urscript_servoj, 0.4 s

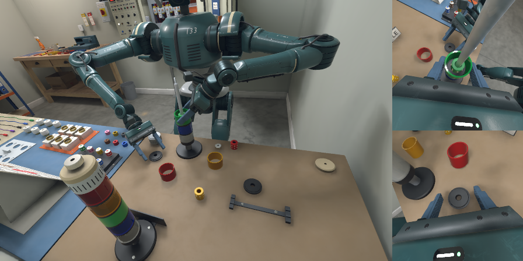R joints 88 35 -123 105 -135 12 40, 465 -16 28, 31 68 -67, 90 -43 -2, 74. L joints 75 67 -83 130 -88 41 -14, 390 105 168, 23 -71 -67, -95 -32 0, 56. Torso joints 374. Base. Camera 856 391 500, -71 -37 -60, -37 92 -13
servoj([1.5426, 0.6128, -2.1499, 1.8398, -2.3604, 0.2034, 0.6981]) # right
rq_move(83) # right
servoj([1.3170, 1.1771, -1.4461, 2.2648, -1.5273, 0.7225, -0.2499]) # left
rq_move(125) # left
set_torso([0.374])
set_base([0.000, 0.000, 0.0000])

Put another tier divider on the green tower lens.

servoj([1.4951, 0.6092, -2.1312, 1.8108, -2.3809, 0.1988, 0.6856]) # right
rq_move(107) # right
servoj([1.3082, 1.1778, -1.4517, 2.2656, -1.5442, 0.7133, -0.2508]) # left
rq_move(79) # left
